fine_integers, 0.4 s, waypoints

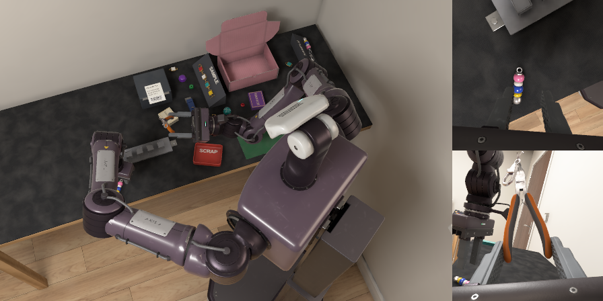R 531 -72 187, 65 70 29, 62 -71 34, 56. L 577 152 77, 4 -4 -100, -90 -43 -2, 33. Base. Camera -59 425 1521, 26 -36 -90, -78 -62 2
53149,-7195,18655,-13930,-9378,-21979,5634,57663,15237,7725,26456,-16767,861,3333,0,0,0

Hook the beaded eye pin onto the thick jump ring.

53128,-7212,18676,-13926,-9361,-21976,4664,58735,16922,4501,26274,-17170,71,3333,-2,7,0
